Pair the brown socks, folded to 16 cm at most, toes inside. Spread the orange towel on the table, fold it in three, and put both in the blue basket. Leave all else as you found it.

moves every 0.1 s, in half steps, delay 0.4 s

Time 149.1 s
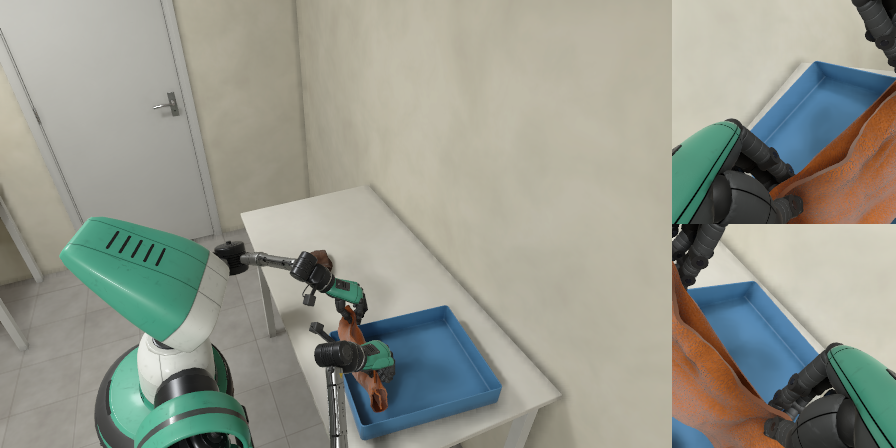C534 R518733424511599508580486558001t517537624i522554627m505552627r488548622l472549610e492731332 L505733467514599499401514503003t516464624i522444627m503447628r487452622l473451609e412715518

R544560512496500506500 L544562512500500506500
R549556515496500506500 L549554515501500508500
R550548516496500506500 L549550515501500508500
R547544513496500506500 L547542513500500506500
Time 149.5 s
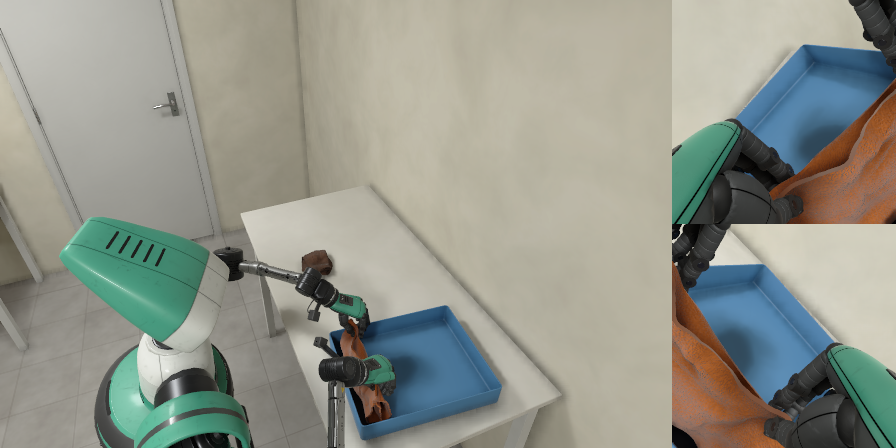C534 R521747425510599507581488558001t517537624i522554627m505552627r488548622l472549610e487735329 L508748468513599499401513504003t516464624i522444627m503447628r487452622l473451609e409720517

R542540513496500506500 L542540513500500506500e534504484
R539538512497500503500 L539538512500500506500
R538534513497500503500e508496520 L537534511500498506500
R534530510497502503500 L534532510500498504500
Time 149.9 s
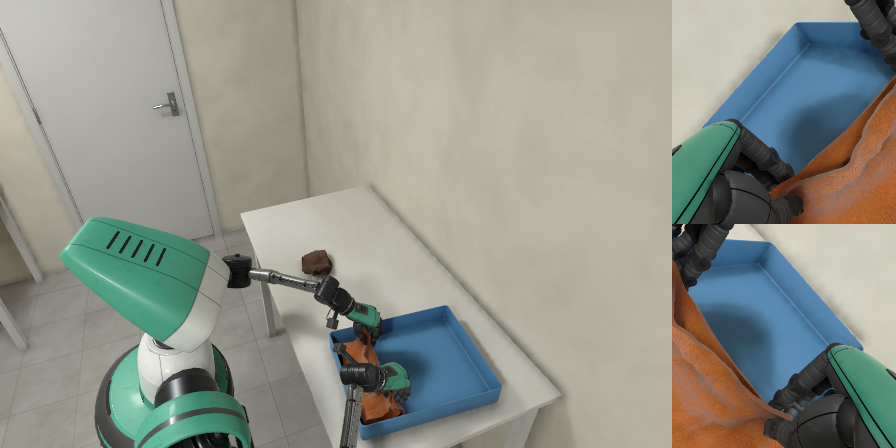C534 R530758428505600504581493558001t517537624i522554627m505552627r488548622l472549610e487737332 L517759471507600500400507504003t516464624i522445627m503447628r487452622l473451609e415724513

R530526509497502503500 L530526509502500504500
R522520506499500503500 L520520507
R515512505 L512512504
R505506502500500500500 L505506502500500500500
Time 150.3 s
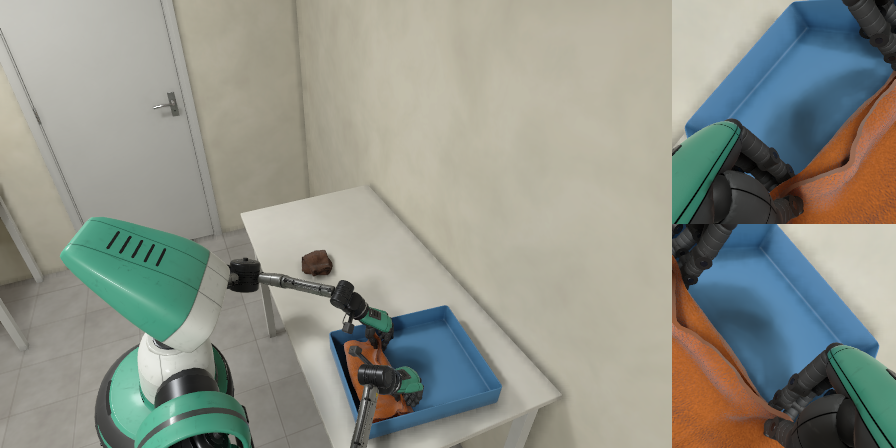C534 R538766430502600501581498558001t517537624i522554627m505552627r488548622l472549610e488737336 L525766473502600500400502504004t516465624i522445627m503447628r487452622l473451609e422725509

R500502500
hold
hold
hold
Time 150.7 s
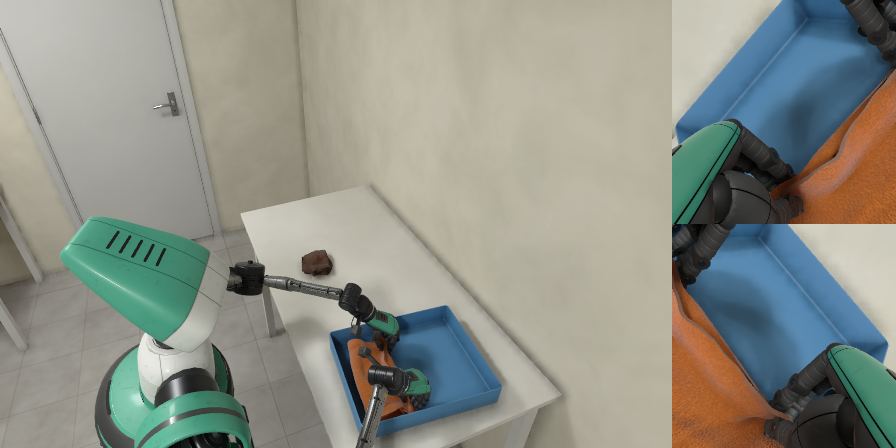C534 R542770431500600500581500558001t517537624i522554627m505552627r488548622l472549610e489736339 L529770474500600500400500504004t516464624i522445627m503447628r487452622l473451609e426726506

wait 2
L499500498
R497498499
hold
L500500500
R500500500
hold
Rt503540478i496474488m500487493r500502500l500502500 Lt504462481i497524489m502513493r499496501l498496501
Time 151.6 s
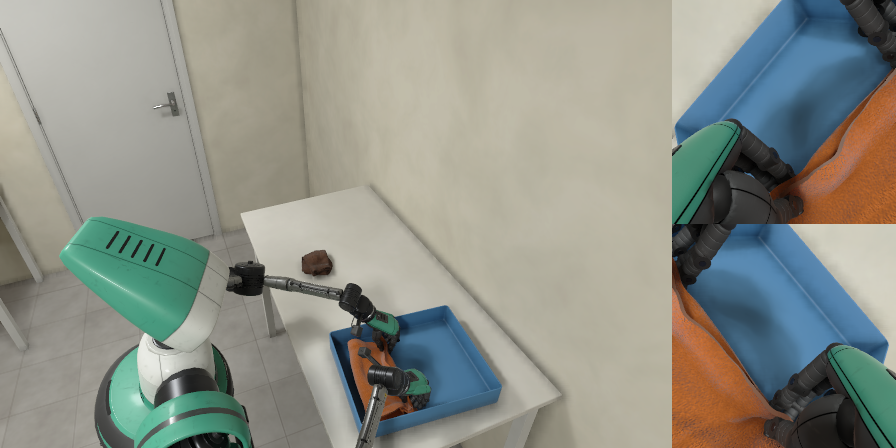C534 R542770431500600500581500558001t517537624i522554627m505552627r488548622l472549610e489737339 L529770474500600500400500504003t516464624i522445627m503447628r487452622l473451609e426726506

Rt500518492i498494497m499503498r499512501l498512502 Lt500493499i500496501m500487501r498476505l494478503
Rt498489500i499517500m500524501r499527501l499525501 Lt498533502i499465501m500462501r498454503l497455498
Rt498477500i499523499m501525499r499529500l500526500 Lt498547499i500452497m500451498r499453499l500454493
Rt498473500i500522498m501522498r501520499 Lt499551496i498455494m501460496r502469496l505470492
Rt499483500i500515498m500510498l502509499 Lt500525495i499478495m501480496r503486497l503487494
Rt500495500i500505499r501503499l501506499 Lt500507498i499494498r502491497l502494496
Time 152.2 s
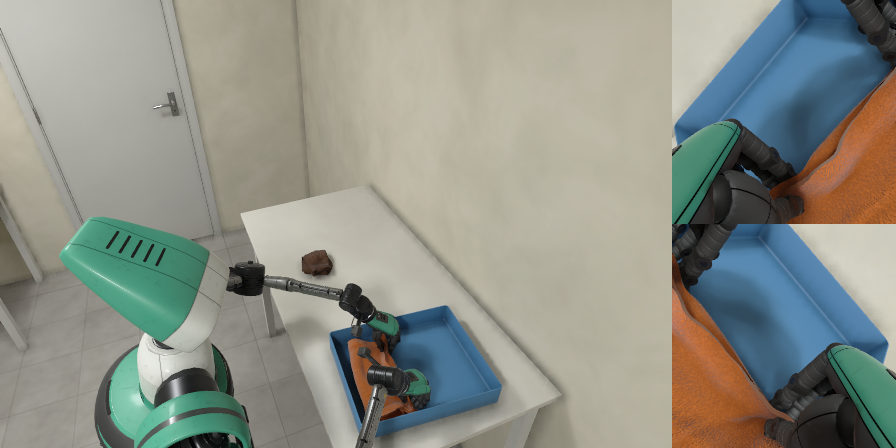C534 R542770431500600500581500558003t517537624i521556627m503555626r487554623l471556611e489737339 L529770474500600500400500504010t517464625i522440628m504440629r486438626l468438612e426726506

Rm500500501l501504499
Rm500499500
hold
hold
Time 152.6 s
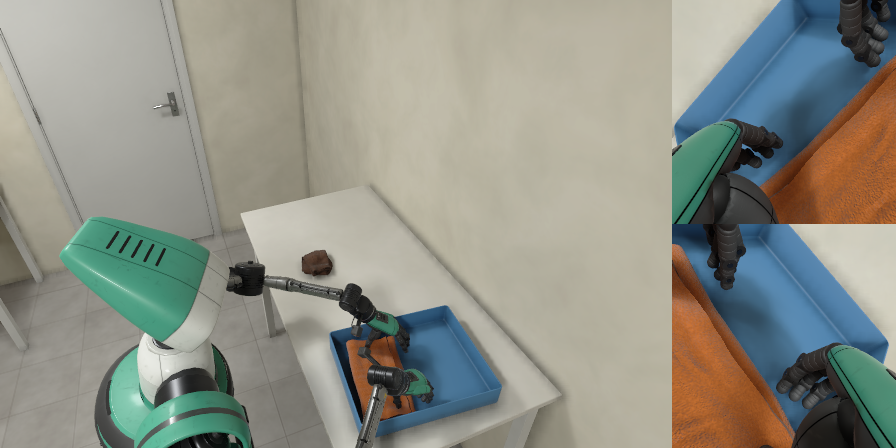C534 R542770431500600500581500558052t515513624i521580625m504580625r487579622l472579610e489737339 L529770474500600500400500504096t515514622i521393624m504394626r487398624l471398604e426726506

hold
R503500501 L502500499
R505498502 L505498502
R512498504 L512496504
R519496505 L520496507
R527494508 L527496508
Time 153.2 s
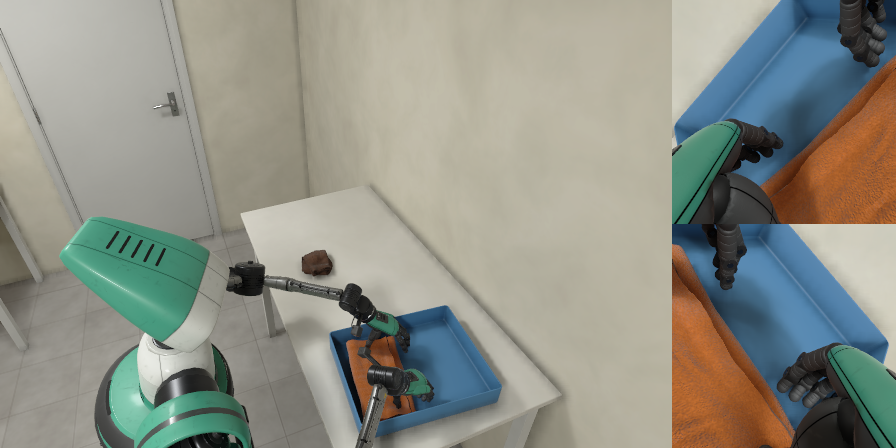C534 R542770431500600500581500558050t515514624i521580625m504579625r488580622l472582609e489737339 L529770474500600500400500504096t515512623i521394624m504394626r487393621l473399604e426726506

R534492510 L532494509
R535490512 L534488510
R534486510500500500500 L532484511
R527474508 L527472508
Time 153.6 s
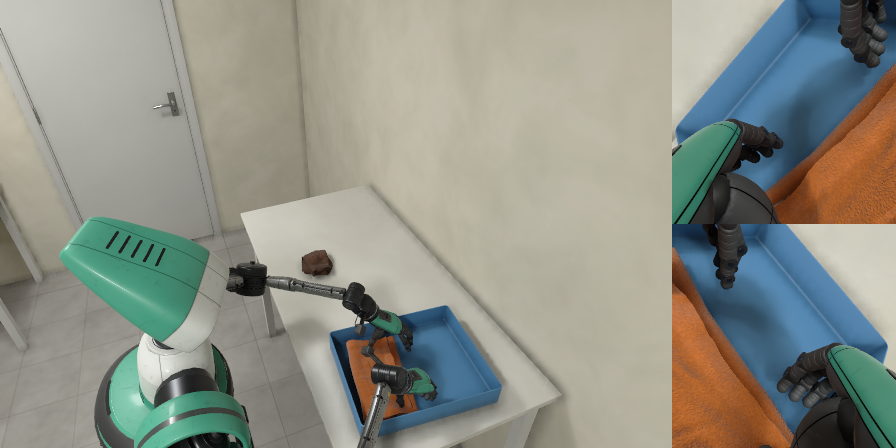C534 R545770432500600500581500558050t515514624i521580625m504579625r488580622l472582609e489736341 L532770475500600500400500504096t515512623i521394624m504394626r487393621l473399604e428725505

R522458506 L519458505
R514442503 L512440504
R506426500 L504426505
R497420493 L494422511500498500500
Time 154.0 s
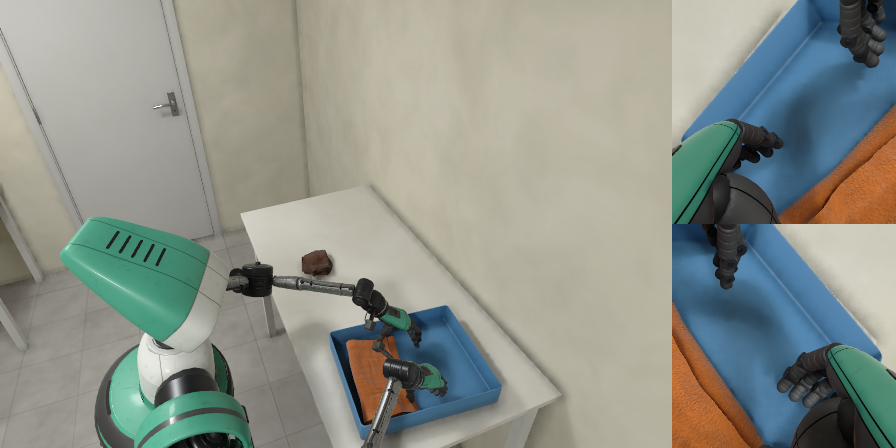C534 R551767434500600500581500558050t515514624i521580625m504579625r488580622l472582609e492734345 L539768477500600500400500504096t515512623i521394624m504394626r487393621l473399604e433724502

R490422480 L482428525
R483430464500502500500 L468438543500496500500
R478440446498504501500e506482457 L455450564499494503500e459478543
R474448437 L443462582498492501500e444480549
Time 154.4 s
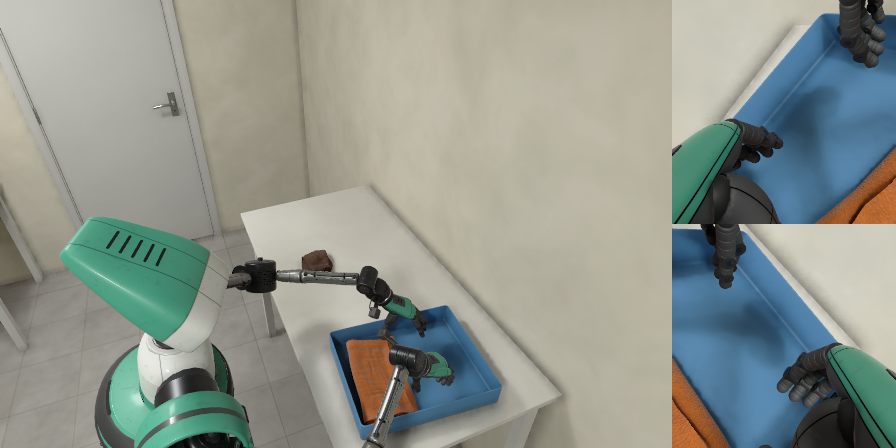C534 R554755435500600500581500558050t515514624i521580625m504579625r488580622l472582609e495730348 L541755478500600500400500504096t515512623i521394624m504394626r487393621l473399604e436720502

R471454434500504500500 L436470593500492500500e433484549
R473460440500504500500 L433480596500492500500e427488545
R477470449 L431488597501492502500
R485478463 L431498597501492502500
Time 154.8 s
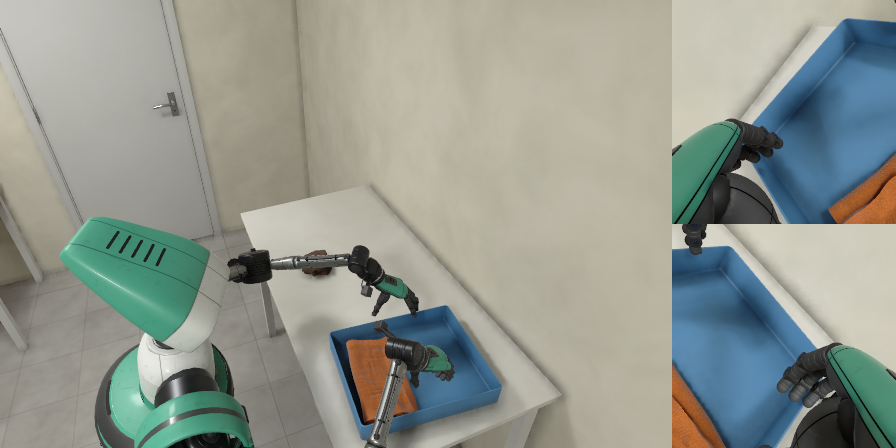C534 R551742427500600500582500557050t515514624i521580625m504579625r488580622l472582609e497726343 L534744488500600500400500501096t515512623i521394624m504394626r487393621l473399604e432715508

R490486476 L432508599500492500500
R493490483499502503500 L430514600500492500500
R495492487 L430516600500492500500
R495492489 L430514600500492500500
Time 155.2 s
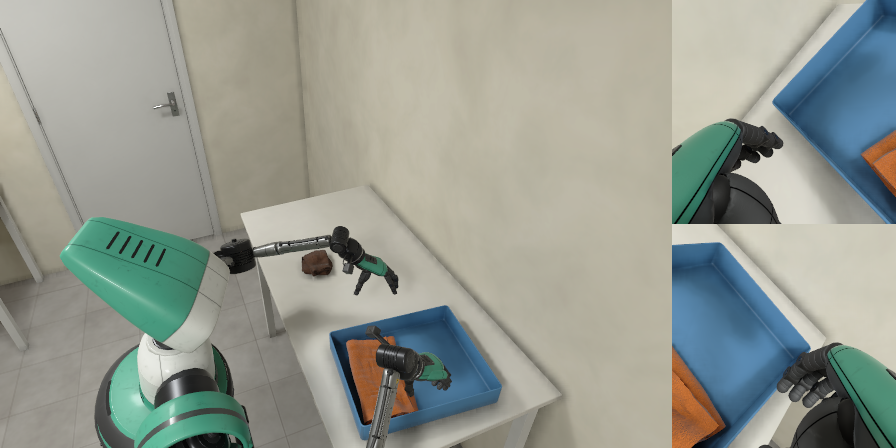C534 R546734415500600500583500555050t515514624i521580625m504579625r488580622l472582609e496725332 L521740507500600500400500495096t515512623i521394624m504394626r487393621l473399604e418712517

R495494489 L432516599500490500500
R495494487 L432516599501490502500
R495494487 L430516598501490502500e447472507
R494492490 L430516598500492500500e450472505
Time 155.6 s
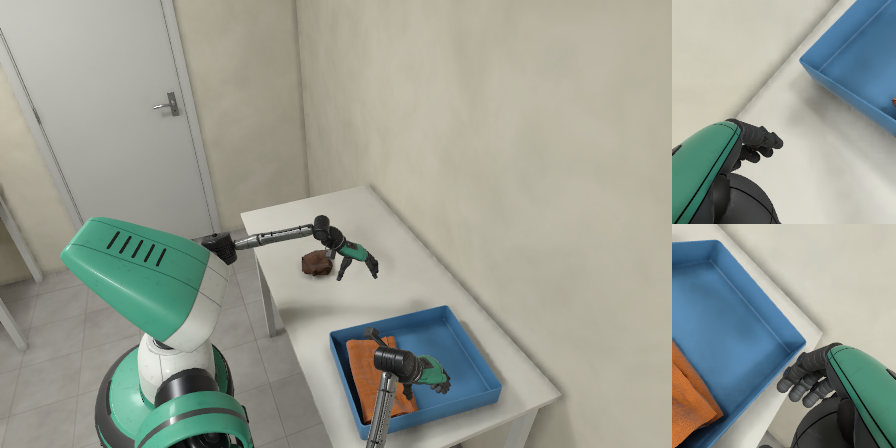C534 R544732412500600500584500554050t515514624i521580625m504579625r488580622l472582609e495724329 L507743527500600500401500490096t515512623i521394624m504394626r487393621l473399604e402710522

R494492490499502498500 L430514600500492500500e458474502
R495492489 L430518600500492500500
R497492488 L430514600500490500500
R495494489 L434516592500492500500
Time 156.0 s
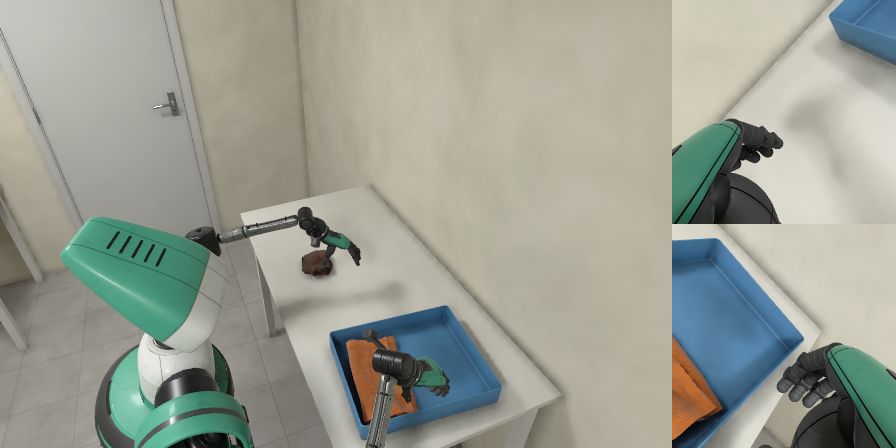C534 R543731410499600500584501554050t515514624i521580625m504579625r488580622l472582609e495724327 L494746547500600500401500483096t515512623i521394624m504394626r487393621l473399604e390706524

R496494491 L443514582501492502500
R497496493 L455510564501494502500
R498498494 L469508545
R498498496 L482504525500498500500
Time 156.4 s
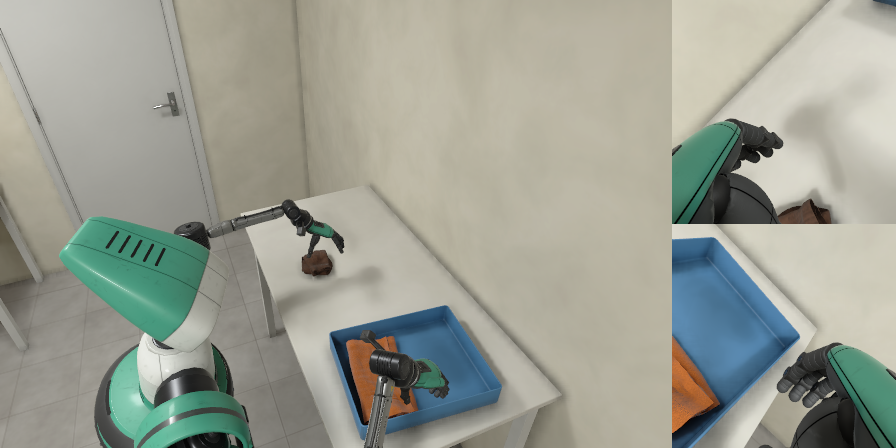C534 R542730408500600500584500554050t515514624i521580625m504579625r488580622l472582609e494723325 L480749567500600500403500477096t515512623i521394624m504394626r487393621l473399604e382702525

L493502509
hold
L500498500
hold
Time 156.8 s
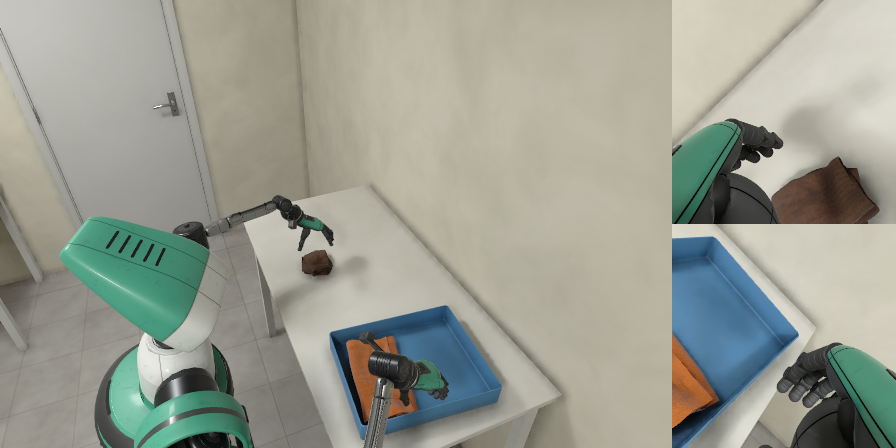C534 R542729406500600500584500554050t515514624i521580625m504579625r488580622l472582609e494723324 L471751579500600500403500474096t515512623i521394624m504394626r487393621l473399604e381701524

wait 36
L498522501
L497556503
L497588503
L499606503
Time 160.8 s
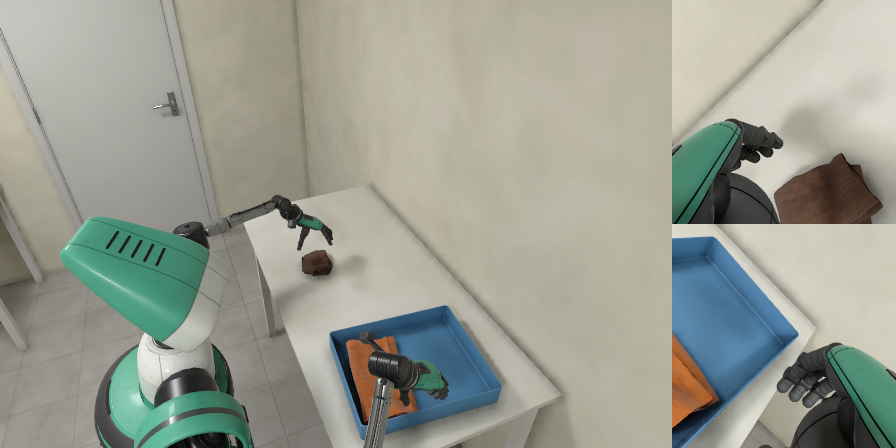C534 R542729406500600500584500554050t515514624i521580625m504579625r488580622l472582609e494722324 L471751580500600500403500474096t515512623i521394624m504394626r487393621l473399604e381701524

L498598501502500499500
L499576498
L500544500
L500520500
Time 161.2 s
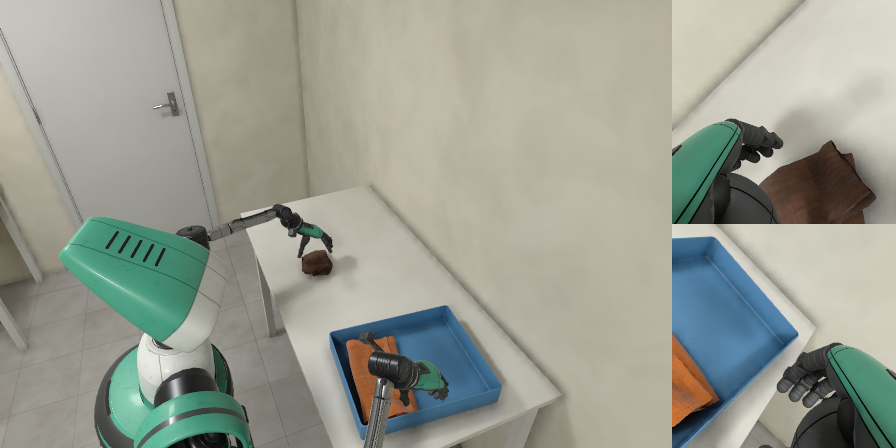C534 R542729406500600500584500554050t515514624i521580625m504579625r488580622l472582609e494722324 L471763580500600499403500474096t515512623i521394624m504394626r487393621l473399604e382705524

L497512499
L497508499
hold
hold
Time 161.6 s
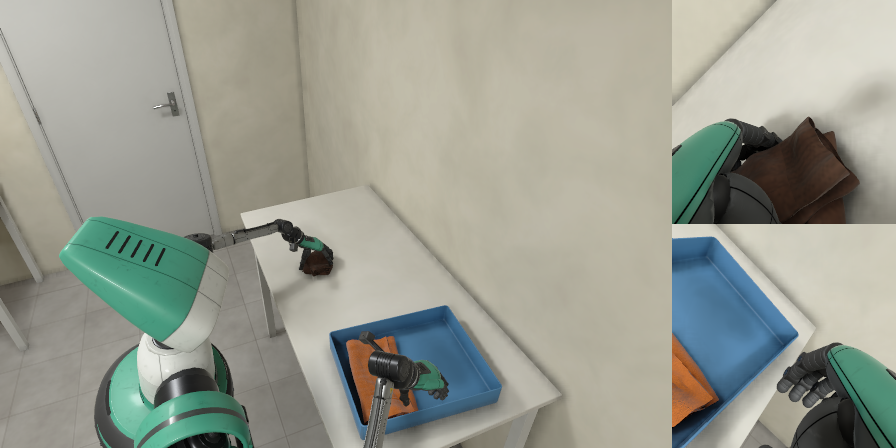C534 R542729406500600500584500554050t515514624i521580625m504579625r488580622l472582609e494722324 L471776580501600501403501474096t515512623i521394624m504394625r487393621l473399604e385711523

hold
hold
Lm499501501
hold
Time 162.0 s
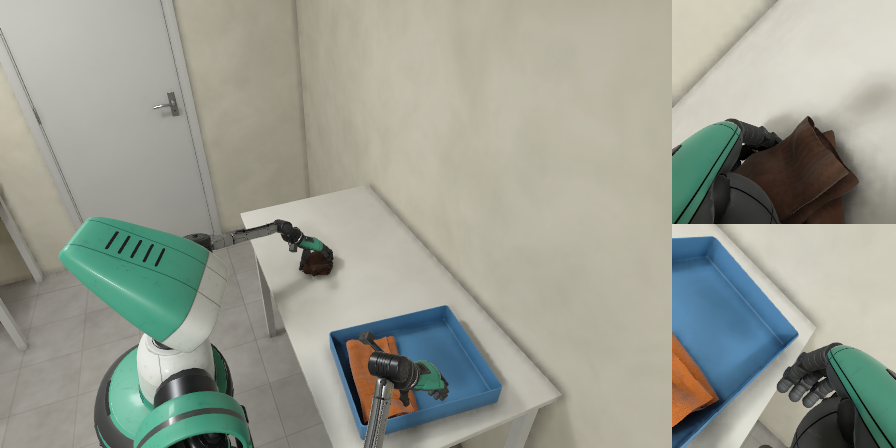C534 R542729406500600500584500554050t515514624i521580625m504579625r488580622l472582609e494722324 L471776580502600501403502474096t515512623i521394624m504393625r487393621l473399604e384711523

Lt500492502i500508502m500505501r500504500l500504502
L500506500t500487501i500514501m500510500r500509500l500509504
L500504500t500484501i500515501m500512500r500512500l500511505
Lt500486500i500512500m500513500r500512500l499512503
Lt500486500i500512500m500513500r500512500l499512501
L497504499t500485500i500512500m500513500r500512500l500510500
Lt500485500i501512500m500512500r500512500l500509499
L500502500t500486500i501512500m500512500r500512500l500504500
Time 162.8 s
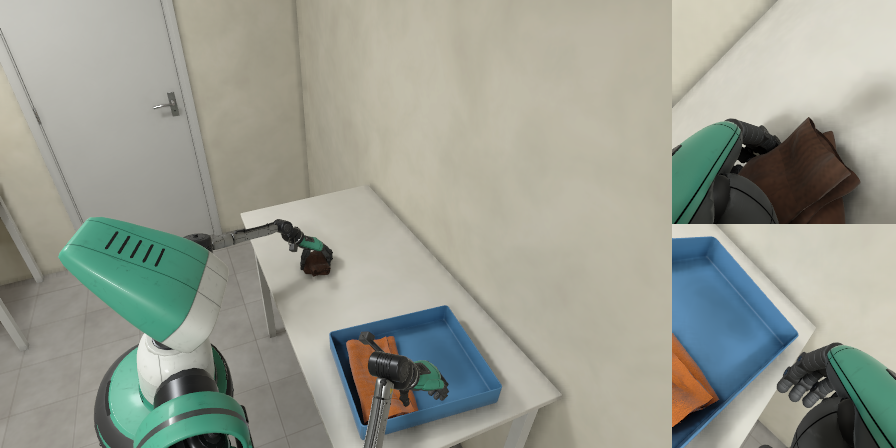C534 R542729406500600500584500554050t515514624i521580625m504579625r488580622l472582609e494722324 L471776580501600501403501474086t515504624i521406625m504400625r488401621l473409609e385711523

Lt500488500i500511500m500512500r500512500l500504500
Lt500490500i500505500m500511500r500507500l500504500
Lt500497500i500504500m500504500r500505500
L497502499t500497500m500504500r500504500
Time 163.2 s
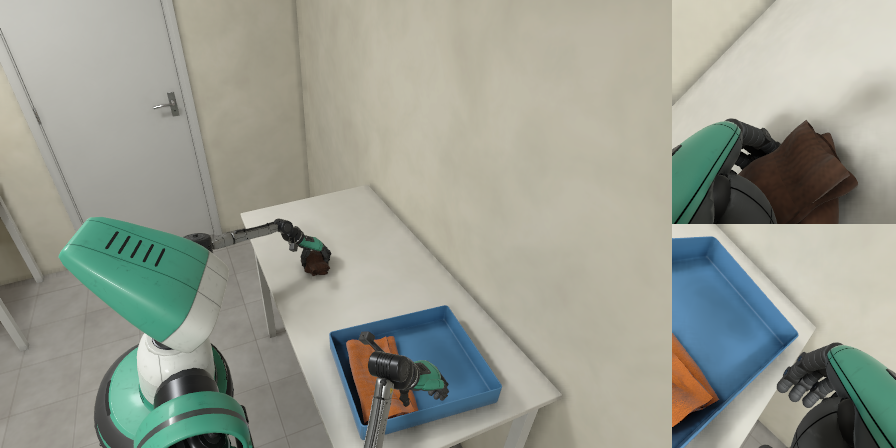C534 R542729406500600500584500554050t515514624i521580625m504579625r488580622l472582609e494722324 L470776580500600501403501474058t515490624i521420625m504415625r488417622l473422609e385710523

Lt500496500r500503500
Li500502500
Lt501490498i500506499r500505500l500504500
Lt502473492i499515496m500506498r500506500l500505500
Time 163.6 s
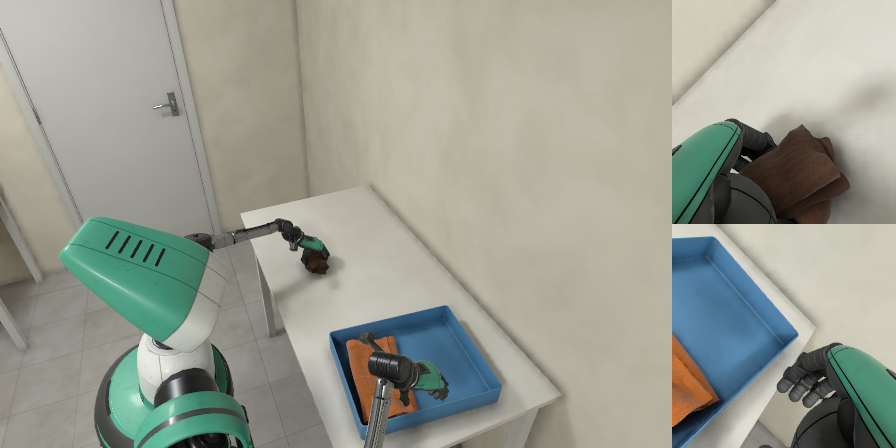C534 R542729406500600500584500554050t515514624i521580625m504579625r488580622l472582609e494722324 L471775580500600500403501474037t515480624i521428625m504428625r488427622l472428609e385710523

Lt504463486i499521494m500510497l500505500
L500500500t502476491i500514496m500508498r500504500l500504500
Lt500492498i500508498m500504500r500505500l500504500
L500500500t499499501i500507499r500505500l500505500
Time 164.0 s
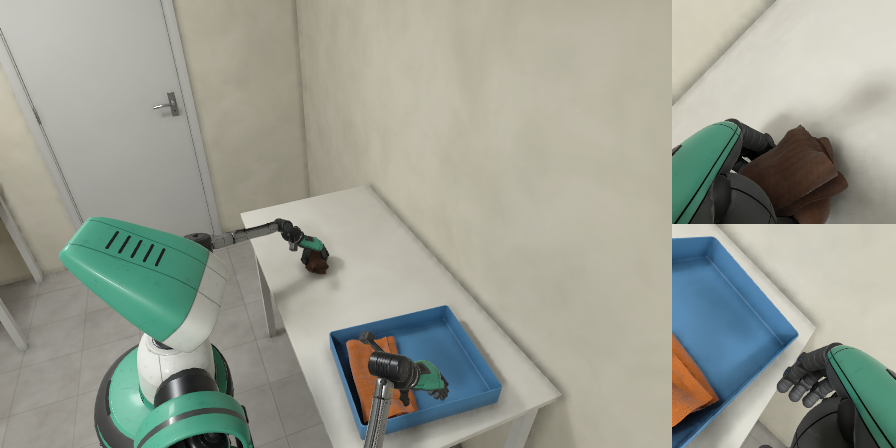C534 R542729406500600500584500554050t515514624i521580625m504579625r488580622l472582609e494722324 L471775580500600500403500474032t515477624i521431625m504430625r487430622l472429609e385710523

L500502500t499502502i500505499m500502500r500505500
Lt499503502i500504500r500504500l501504500
Lt499503502i500503500m500501501
Lt499503501i500502500r500503499
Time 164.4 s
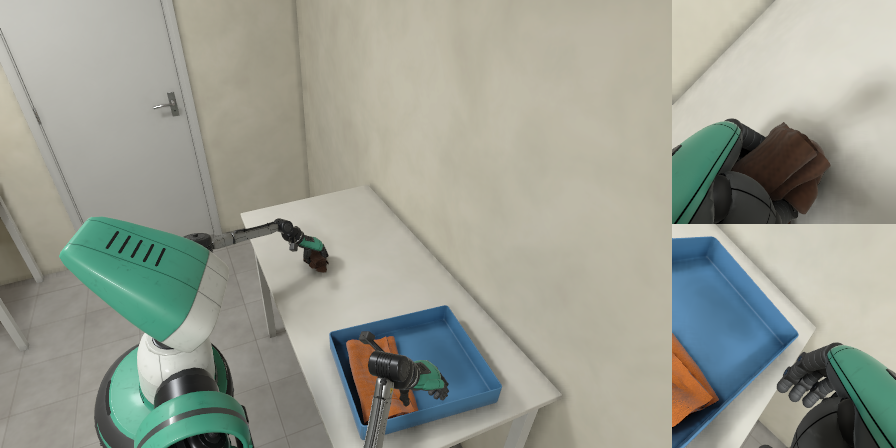C534 R542729406500600500584500554050t515514624i521580625m504579625r488580622l472582609e494722324 L471776580500600500403500474007t517458619i521438624m504436624r487436622l472434609e385710523

Ll500502500
Lt499501500i500501500m500501500r500503499l500503500
Lt499501500r500502500
hold
hold
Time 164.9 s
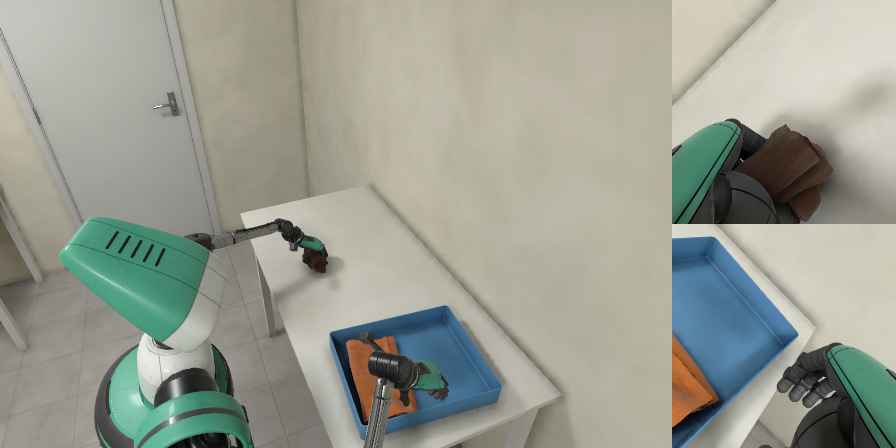C534 R542729406500600500584500554050t515514624i521580625m504579625r488580622l472582609e494722324 L471775580500600500403501474013t516466623i521440625m504437625r487441622l473439609e385710523

L503490497
L505478491t500500501
L513458484
L518438475
L525418471r500502500
